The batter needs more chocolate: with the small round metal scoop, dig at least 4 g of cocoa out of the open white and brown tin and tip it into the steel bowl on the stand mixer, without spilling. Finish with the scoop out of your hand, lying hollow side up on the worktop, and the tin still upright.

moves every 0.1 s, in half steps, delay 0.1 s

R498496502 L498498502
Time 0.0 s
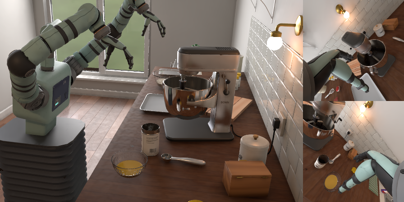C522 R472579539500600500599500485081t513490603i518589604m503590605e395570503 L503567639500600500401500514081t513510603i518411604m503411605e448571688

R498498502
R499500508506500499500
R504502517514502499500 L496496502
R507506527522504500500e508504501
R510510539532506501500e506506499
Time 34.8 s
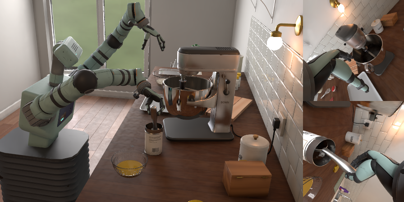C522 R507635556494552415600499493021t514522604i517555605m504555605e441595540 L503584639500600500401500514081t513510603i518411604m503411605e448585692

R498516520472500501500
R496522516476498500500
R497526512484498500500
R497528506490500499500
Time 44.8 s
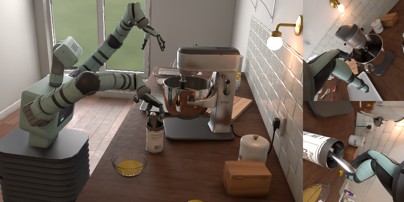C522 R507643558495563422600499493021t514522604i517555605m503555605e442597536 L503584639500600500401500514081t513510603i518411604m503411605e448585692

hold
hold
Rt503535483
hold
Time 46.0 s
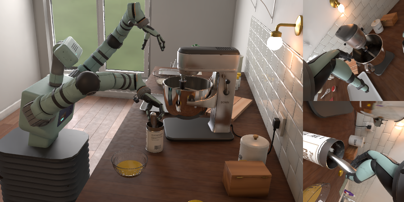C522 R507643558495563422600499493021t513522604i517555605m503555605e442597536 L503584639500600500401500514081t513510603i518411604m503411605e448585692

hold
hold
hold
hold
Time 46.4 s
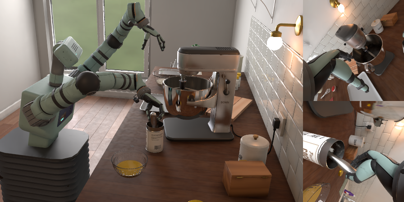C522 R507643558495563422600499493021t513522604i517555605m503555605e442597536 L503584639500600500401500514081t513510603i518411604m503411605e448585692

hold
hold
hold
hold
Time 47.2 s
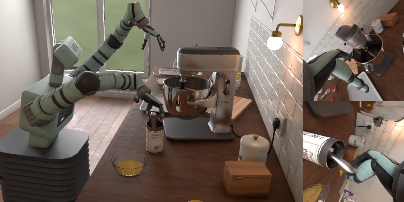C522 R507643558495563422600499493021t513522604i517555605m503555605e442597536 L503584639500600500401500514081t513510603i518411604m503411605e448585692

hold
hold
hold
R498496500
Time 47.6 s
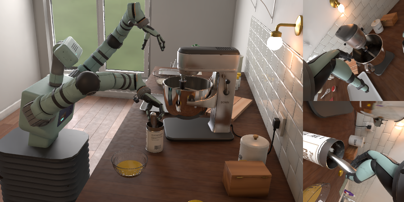C522 R507643558495563422600499493021t513522604i517555605m503555605e442597536 L503584639500600500401500514081t513510603i518411604m503411605e448585692

R498492498
R500488496500500502500
R501480492502500502500
R501476488
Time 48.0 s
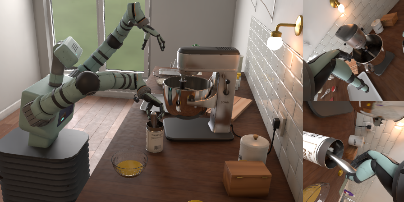C522 R508642558494563422600500493021t513522604i517555605m503555605e441597536 L503584639500600500401500514081t513510603i518411604m503411605e448585692

R500472484508500501500
R498470480514500499500
R496472476518500500500
R497474474524500498500
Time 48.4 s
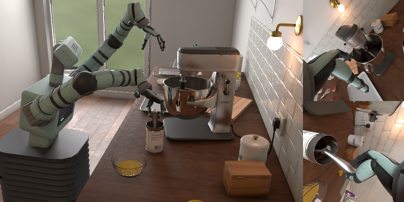C522 R508637554494569427600501493021t513522604i517555605m503555605e438596530 L503584639500600500401500514081t513510603i518411604m503411605e448585692

R497478470528500499500
R497482470528500499500
R497486472530500499500
R497488474532500499500
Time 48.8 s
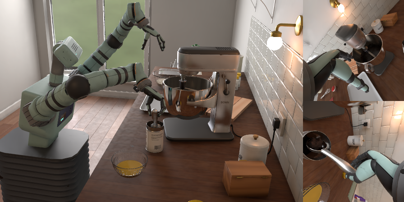C522 R508633548495582444600501493021t512522604i517555605m503555605e434597520 L503584639500600500401500514081t513510603i518411604m503411605e448585692

R497492474530500499500
R496496476530500499500
R496498480532500499500
R496498482532500497500
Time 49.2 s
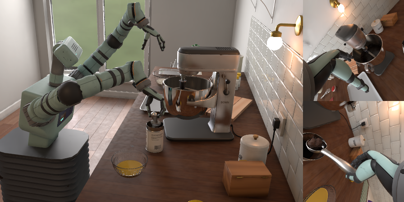C522 R508633543496595468600502494021t512522604i517555605m503555605e429601511 L503584639500600500401500514081t513510603i518411604m503411605e448586692

R496502482530500497500
R496504483530500499500
R497504486530500499500
R497506488530500499500
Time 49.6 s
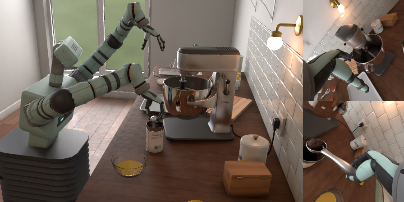C522 R508635540497599488600502494021t512522604i517555605m503555605e425605504 L503584639500600500401500514081t513510603i518411604m503411605e448585692

R497504490524500500500
R497500494516500500500
R498498498
hold
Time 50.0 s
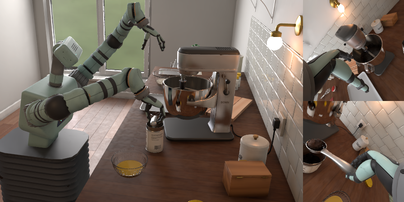C522 R508636538498600504600502494021t512522604i517555605m503555605e423608501 L503584639500600500401500514081t513510603i518411604m503411605e448586692

hold
hold
hold
R496496502
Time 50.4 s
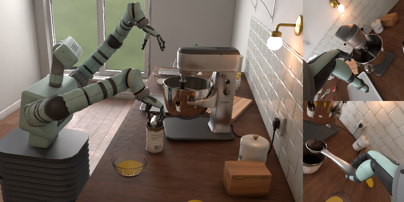C522 R508636539498600504600503494021t512522604i517555605m503555605e423608501 L503584639500600500401500514081t513510603i518411604m503411605e448585692

R496496504
R498496504
hold
hold
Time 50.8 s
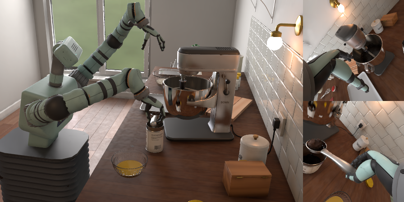C522 R508636539498600504600502494021t512522604i517555605m503555605e423608501 L503584639500600500401500514081t513510603i518411604m503411605e448585692

R504486502
R510474505500502498500
R519458510499504494500
R527444515497504492500
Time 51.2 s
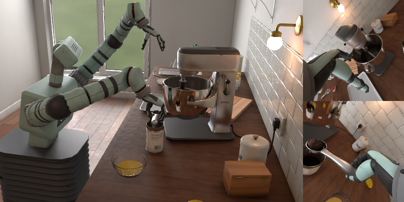C522 R510633539499600503600501493021t512522604i517555605m503555605e425606503 L503584639500600500401500514081t513510603i518411604m503411605e448585692

R532434517497504492500
R536426518497504492500
R538424518495504491500
R540426520495506489500
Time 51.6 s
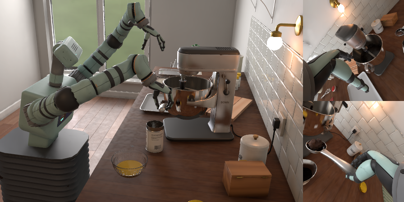C522 R520616543505600500599495490021t512522604i517555605m503555605e432601514 L503584639500600500401500514081t513510603i518411604m503411605e448585692

R538428522495506489500
R536434524495504489500
R535450532495504489500
R532466539495506489500t506535484i500476490m500488495
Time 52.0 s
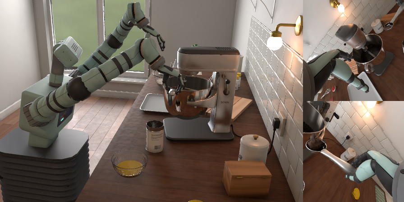C522 R528604547510599497599489487021t512522604i517555605m503555605e439597530 L503584639500600500401500514081t513510603i518411604m503411605e448585692

R532482547495506487500
R529494551495506487500
R525498549495506489500t504535484i501475489m500490496
R522500544497504492500i502474488
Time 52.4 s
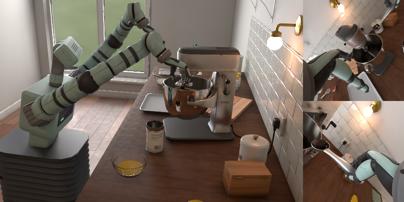C522 R535601557517598493597482483020t515522604i514555605m502554605e443597543 L503584639500600500401500514081t513510603i518411604m503411605e448585692

R515498534497502494500
R508498521t502535483i497478490
hold
R496498502500500498500i499476489
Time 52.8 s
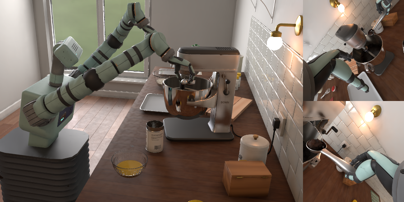C522 R540601564520598491596479482020t514522604i515555605m501555605e445598551 L503584639500600500401500514081t513510603i518411604m503411605e448585692

Rt503535484i503473488
hold
Rt502534484i499476489m502490496
hold
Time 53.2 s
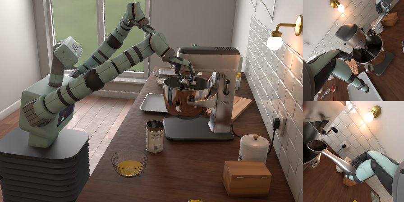C522 R540601564521597491596478482021t513522604i517555605m501555605e445598551 L503584639500600500401500514081t513510603i518411604m503411605e448585692

R492498497
Ri497478491m501488495
hold
hold
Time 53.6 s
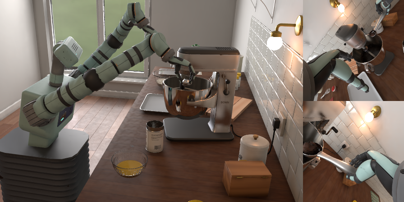C522 R539601564521597490596478482021t510523604i515555605m502556605e445598550 L503584639500600500401500514081t513510603i518411604m503411605e448585692

Rt507534484i503473487
hold
hold
Ri498478490
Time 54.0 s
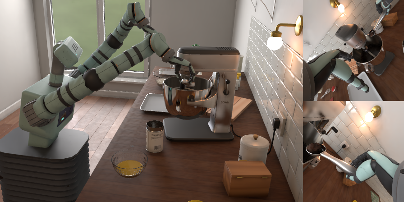C522 R539601564521597490596478482020t510522604i521554605m502556605e445598550 L503584639500600500401500514081t513510603i518411604m503411605e448585692

Ri496481492
hold
hold
Rt509534484i497478491
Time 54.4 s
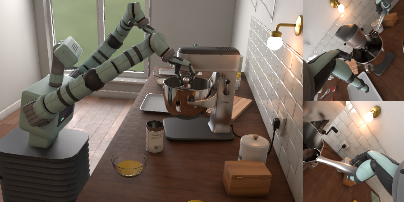C522 R539601564521597491596478482020t509523604i519555605m502556605e445598550 L503584639500600500401500514081t513510603i518411604m503411605e448585692

hold
Ri499477490
Ri502474488
hold
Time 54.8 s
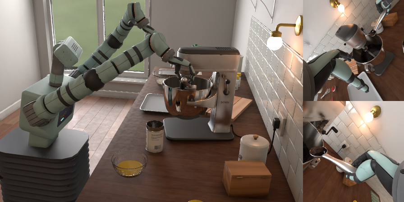C522 R539601564521597491596478482020t513522604i516555605m502554605e445598550 L503584639500600500401500514081t513510603i518411604m503411605e448585692

Rt504534484i499476489m502491496
Rt504535484i497477491
hold
Rt506535484i493481493m500488495
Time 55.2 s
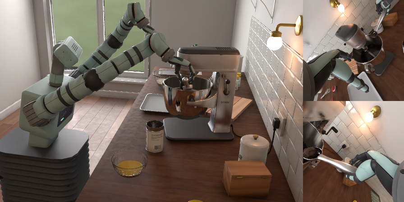C522 R539601564521597491596478482019t511522604i526552605m503556605e445598550 L503584639500600500401500514081t513510603i518411604m503411605e448585692

Rt509534484i490486494m500485493
Rt511534484i491484493
Ri495478490m502486493
hold
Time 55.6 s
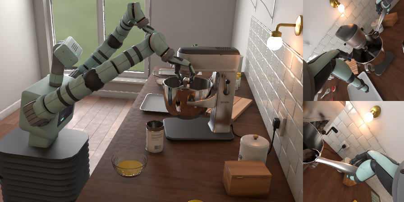C522 R539601564521597491596478482019t513524604i522556606m501555605e445598550 L503584639500600500401500514081t513510603i518411604m503411605e448585692

hold
hold
hold
hold
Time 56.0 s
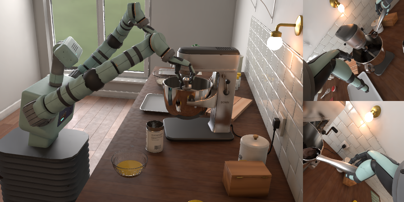C522 R539601564521597491596478482019t514523604i524555605m503555605e445598550 L503584639500600500401500514081t513510603i518411604m503411605e448585692

hold
Rt507533484i492476489
hold
hold
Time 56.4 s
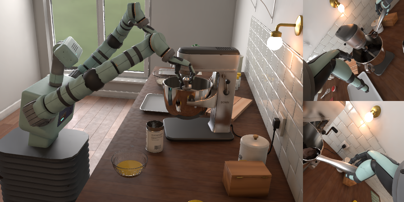C522 R539601564521597491596478482019t514523604i524555605m503555605e445598550 L503584639500600500401500514081t513510603i518411604m503411605e448585692

R494496501498500498500
R495494508i493475488
R494490516496496496500
R494488525495494491500
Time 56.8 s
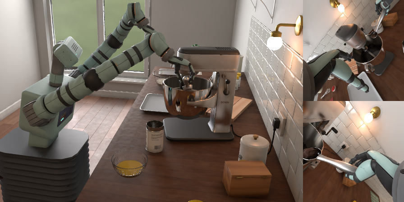C522 R539601565522597490596477483019t514523604i523555605m503555605e445597550 L503584639500600500401500514081t513510603i518411604m503411605e448585692

R493488529493494489500
R493486529491492487500e494494495
R491488527490488481500e489490473
R490494523486484475500i495474488m501490496e487492452
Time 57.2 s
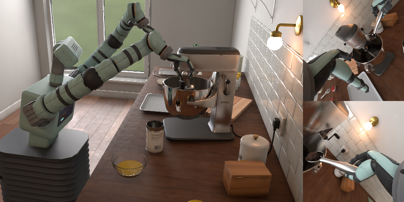C522 R540598571532594485594467490019t515523604i522555605m503553604e443595546 L503584639500600500401500514081t513510603i518411604m503411605e448585692

R486498519483482468500
R484500517481480464500
R484502517479478464500
R482504516478480462500t502534484m501494497
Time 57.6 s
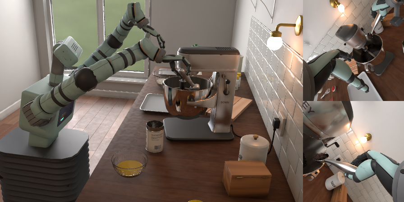C522 R538598576556580479583444509018t519523604i516556605m503551603e439594534 L503584639500600500401500514081t513510603i518411604m503411605e448585692

R478506516476484459500
R477510514476486456500t499534484m501495498
R475512514474486453500
R473514513475488451500t498533484
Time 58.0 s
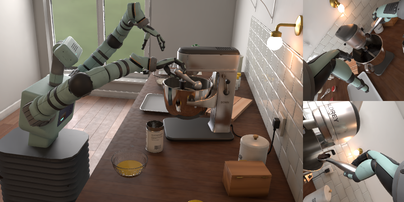C522 R534600579581553474559425531018t519523604i516556605m503551603e437598524 L503584639500600500401500514081t513510603i518411604m503411605e448585692

R473514511475490451500e510538475
R475514512475490449500e514538483
R475512512475490449500t498533484m501493497
R475512510473490449500
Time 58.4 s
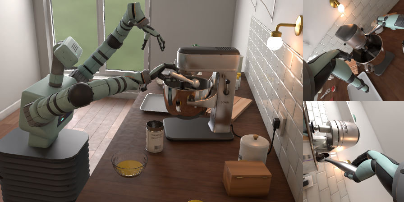C522 R529602582596514475526418551018t517523604i516556605m503552604e439606519 L503584639500600500401500514081t513510603i518411604m503411605e448586692

R477514510475490451500
R481514508476492454500e516536498
R485510507480494462500e514524503
R489504505485494472500e512516503
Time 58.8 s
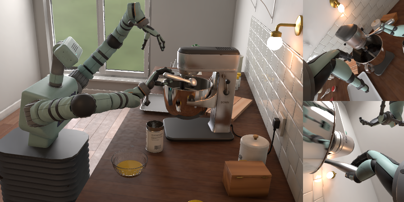C522 R525605585596477483494426567019t513523604i516556605m504553605e441614517 L503584639500600500401500514081t513510603i518411604m503411605e448586692

R494500501492498483500
hold
hold
hold
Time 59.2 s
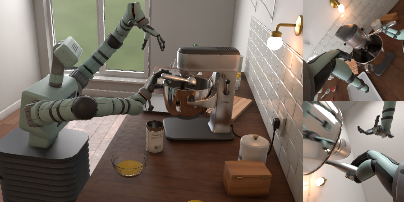C522 R524605586593467487486431571019t513523604i516556605m504553605e442615517 L503584639500600500401500514081t513510603i518411604m503411605e448585692

hold
hold
R500494500
hold
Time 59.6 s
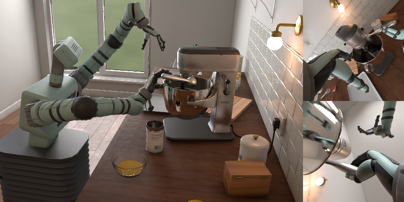C522 R524605586593467486486431571019t513523604i516556605m504553605e442615517 L503584639500600500401500514081t513510603i518411604m503411605e448586692

R498494500
hold
Rt502533485
R494492497504500500500
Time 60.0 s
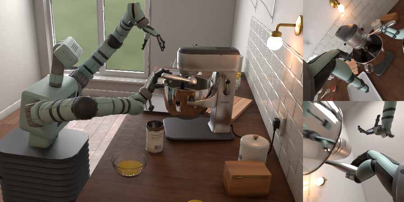C522 R524605586593467486486431571019t512523604i516556605m504553605e442615517 L503584639500600500401500514081t513510603i518411604m503411605e448586692

R489482493509506509500
R483470488516512518500
R474452481527518529500e486476497
R468440477537524538500t507533485m500489495e484466500
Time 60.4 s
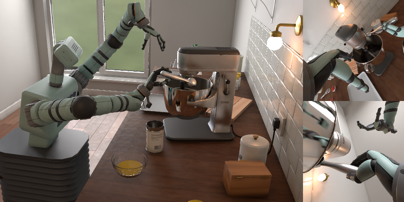C522 R521599582595482475501421561019t509523604i516555605m504554605e440611516 L503584639500600500401500514081t513510603i518411604m503411605e448586692

R470442477540528542500e491466513
R476450482542528544500e498466526
R481456484544530546500e505468537
R484458480546530549500e506466545
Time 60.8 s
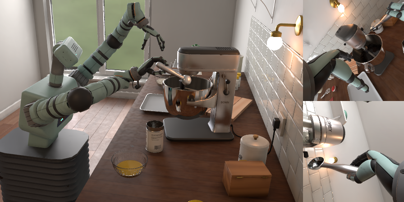C522 R516590577587524456539413530019t509523604i516555605m503554605e438604520 L503584639500600500401500514081t513510603i518411604m503411605e448586692

R484460478544530548500e504466545
R487468469544530546500t509533484e500468540
R495488443544530546500
R506508416544530546500
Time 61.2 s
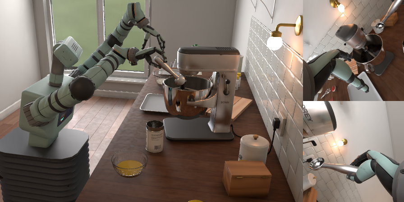C522 R514586571564562455568427495019t510523604i516555605m503553605e438597527 L503584639500600500401500514081t513510603i518411604m503411605e448585692

R514522397542528544500
R517542391540526540500m501492496
R519566407535518532500
R523588428530510523500
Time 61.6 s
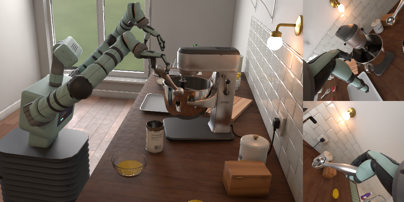C522 R516595550531590470583459461019t512523604i516555605m503552604e437600522 L503584639500600500401500514081t513510603i518411604m503411605e448585692

R527606444525506514500
R530620455521502510500
R530624459521500508500
R530626459523500508500
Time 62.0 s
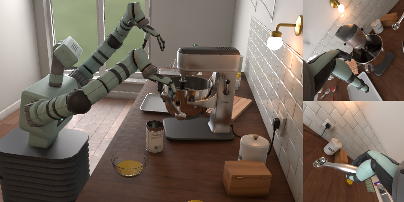C522 R524624537519598489585479452019t513523604i516555605m503552604e438613512 L503584639500600500401500514081t513510603i518411604m503411605e448585692

R530626459523498508500
R530624459521498508500
R530624459521500508500e504562484
R526620462522500506500
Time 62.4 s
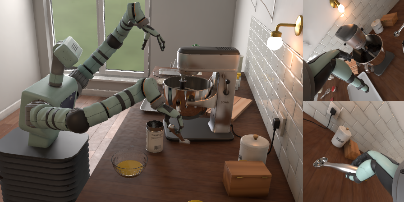C522 R530650529512599504586492450019t513523604i516555605m503552604e438628506 L503584639500600500401500514081t513510603i518411604m503411605e448586692

R519606468516500504500
R510590477510500503500
R499576486
R495558491502500500500
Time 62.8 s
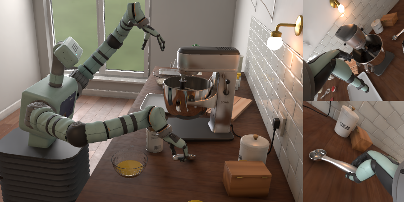C522 R534673523509598515586500450020t513522604i516555605m503554605e438639504 L503584639500600500401500514081t513510603i518411604m503411605e448586692

R496536498t503534485i501474488m500490496
R498518500t500509497i501493497m500499500
R498506502t499490504i500506502m500507503
Rt500483505i500511503m500510503
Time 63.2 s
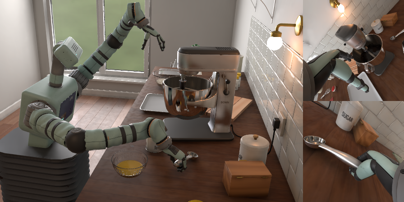C522 R533681522509598516586501450000t513539599i517545602m504546602e437642503 L503584639500600500401500514081t513510603i518411604m503411605e448586692

Rt500483505i499512503m500509503
Rt500488503i500509502m500506502
Rt500493501i500505501m500504501
Rt500492500i500507500m500507500
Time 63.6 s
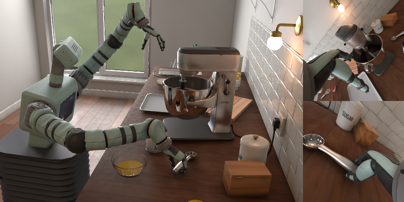C522 R533681522509598516586500450023t513521605i516557605m504556605e437642503 L503584639500600500401500514081t513510603i518411604m503411605e448586692

Ri501506500m500506500
Ri501504500m500505500
Rt500499500i501501500m500502500
R496488500t500498500i500502500m500503500
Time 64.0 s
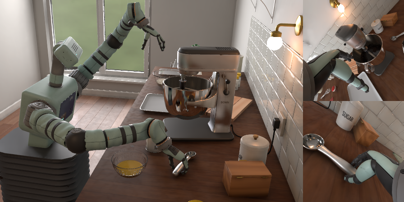C522 R533681522509598516586500450036t513515604i517563606m504563605e437642503 L503584639500600500401500514081t513510603i518411604m503411605e448586692

R496466500t500495500i500505500m500505500
R496438498
R491404491t500497500
R485388485
